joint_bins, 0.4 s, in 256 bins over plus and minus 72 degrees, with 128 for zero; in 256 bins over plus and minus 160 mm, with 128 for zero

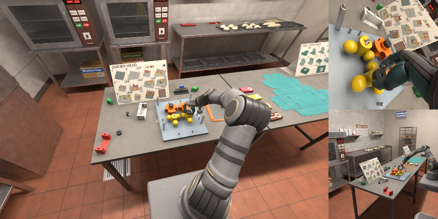R joints 46 37 25 95 29 36 -86, 529 -126 96, 0 -2 -100, 81 58 -1, 35, tips 13 15 104, 18 63 105, 4 63 105. Torso joints 591. Base. Head -12 47. Camera 17 142 713, 67 -14 -73, -20 -98 0

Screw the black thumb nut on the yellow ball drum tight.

112 163 131 66 97 197 85 94 128 128 128 128 124 128 128 124 128 128 128 128 128 128 128
